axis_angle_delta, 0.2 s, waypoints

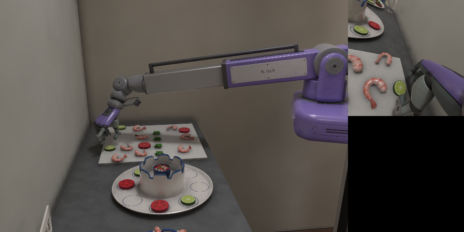R 822 178 41, 0 0 -100, 31 95 0, 29, tips 15 15 108, 15 81 108, 7 36 86, -9 31 79, -18 32 70. Base. Camera 244 1231 532, 27 -91 -31, -96 -28 -1

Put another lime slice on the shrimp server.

position: 0.0 0.1 -0.9; thumb: 0.0 0.0 0.0; index: 0.0 0.0 0.0; middle: 0.0 0.0 0.0; ring: 0.0 0.0 0.0; little: 0.0 0.0 0.0
